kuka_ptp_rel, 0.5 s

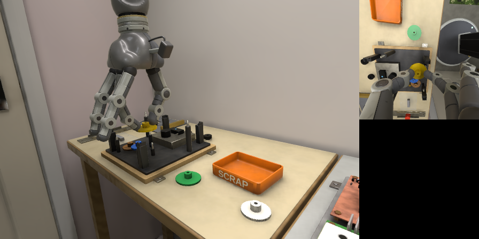R joints -51 7 -62 122 -9 64 160, 461 -55 920, 0 0 -100, -97 23 0, 22, tips 0 -23 176, 30 105 172, 0 22 179, -30 98 175. Torso joints 625. Camera 138 -383 1028, 79 56 -25, 57 -82 -7

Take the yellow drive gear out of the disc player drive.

PTP_REL {A1 15.43, A2 3.30, A3 -1.18, A4 2.67, A5 5.60, A6 -4.74, A7 -25.74}
GRIP(6.9)
SET_ring({ring_x 0.0, ring_y -3.3, ring_z 1.9})
